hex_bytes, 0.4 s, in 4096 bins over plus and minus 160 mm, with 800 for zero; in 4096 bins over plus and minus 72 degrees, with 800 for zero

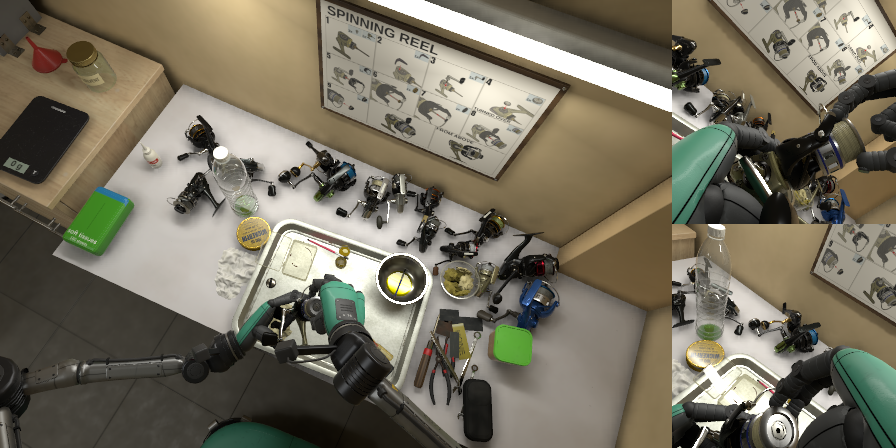R -32 788 146, -33 94 8, 9 -5 99, 33, tips 15 22 124, 25 69 125, 6 71 125, -10 43 56, -22 42 51. L -53 866 124, 99 5 -15, -15 1 -99, 75, tips 15 -1 125, 23 -95 125, 5 -88 125, -10 -43 55, -22 -42 51. Base. Camera 1039, 0 93 36, 100 0 0

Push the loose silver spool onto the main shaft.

80C7FC857800800800D0D80080080080080080080080080080080080080080080080080080080080080060580080080080080C7FA800800800800800800800800800800800800
